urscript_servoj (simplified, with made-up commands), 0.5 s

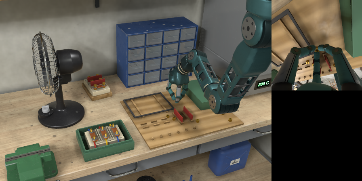R joints 42 16 92 27 -78 137, 438 -258 55, 0 0 -100, -100 -3 0, 10, tips 0 -13 152, 11 7 152, -12 7 152. Torso joints 824. Base. Camera -69 836 833, 48 -70 -53, -82 -57 2
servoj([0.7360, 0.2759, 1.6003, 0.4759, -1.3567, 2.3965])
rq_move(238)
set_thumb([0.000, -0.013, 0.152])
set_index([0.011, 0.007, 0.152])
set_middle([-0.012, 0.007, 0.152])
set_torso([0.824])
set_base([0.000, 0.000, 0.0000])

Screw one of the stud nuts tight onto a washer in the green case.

servoj([0.7362, 0.3168, 1.7442, 0.4648, -1.5226, 2.4807])
rq_move(255)
set_thumb([0.000, -0.007, 0.149])
set_index([0.004, 0.003, 0.148])
set_middle([-0.005, 0.003, 0.148])
set_base([0.000, 0.000, -0.0002])
